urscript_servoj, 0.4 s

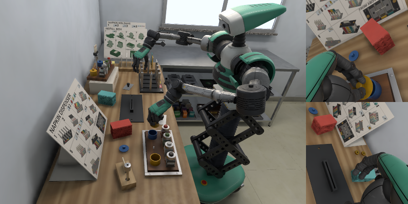R joints 90 52 -73 101 83 -65 8, 558 -135 234, 1 0 -100, 76 65 1, 51, tips 15 13 124, 24 80 125, 6 80 125, -10 40 66, -22 39 59. L joints 110 65 -116 123 48 -69 88, 494 237 112, 0 -1 -100, -95 -30 0, 4, tips 15 -36 124, 24 -54 125, 6 -57 125, -10 -43 56, -22 -41 51. Torso joints 238. Base. Camera 611 1064 751, -10 -84 -53, -99 8 7
servoj([1.5784, 0.9041, -1.2682, 1.7564, 1.4447, -1.1393, 0.1378]) # right
rq_move(118) # right
set_thumb([0.015, 0.013, 0.124]) # right
set_index([0.024, 0.080, 0.125]) # right
set_middle([0.006, 0.080, 0.125]) # right
set_ring([-0.010, 0.040, 0.066]) # right
set_little([-0.022, 0.039, 0.059]) # right
servoj([1.9282, 1.1270, -2.0331, 2.1517, 0.8389, -1.1987, 1.5362]) # left
rq_move(243) # left
set_thumb([0.015, -0.036, 0.124]) # left
set_index([0.024, -0.054, 0.125]) # left
set_middle([0.006, -0.057, 0.125]) # left
set_ring([-0.010, -0.043, 0.056]) # left
set_little([-0.022, -0.041, 0.051]) # left
set_torso([0.238])
set_base([0.000, 0.000, 0.0000])

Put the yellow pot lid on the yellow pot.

servoj([1.5820, 0.9048, -1.2665, 1.7592, 1.4454, -1.1433, 0.1400]) # right
rq_move(119) # right
servoj([2.0018, 1.3474, -2.0435, 2.0751, 0.8858, -1.2372, 1.4521]) # left
rq_move(255) # left
set_thumb([0.016, -0.049, 0.120]) # left
set_index([0.022, -0.048, 0.123]) # left
set_middle([0.006, -0.050, 0.122]) # left
set_ring([-0.010, -0.044, 0.056]) # left
set_little([-0.021, -0.041, 0.051]) # left
set_torso([0.236])
set_base([0.000, 0.000, 0.0001])
